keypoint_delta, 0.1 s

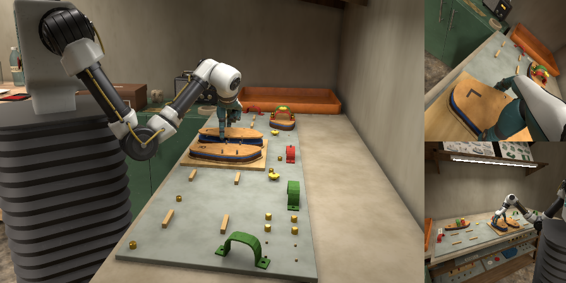R 38 361 1148, -2 100 1, 17 0 99, 91, tips 15 -7 124, 24 98 126, 6 101 125, -10 43 56, -22 42 51. Base. Camera 429, 0 33 94, 100 1 0

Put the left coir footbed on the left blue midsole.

R499502500503501515498501485t500519503i500492501m500489500r500500500l500500500 B500500500
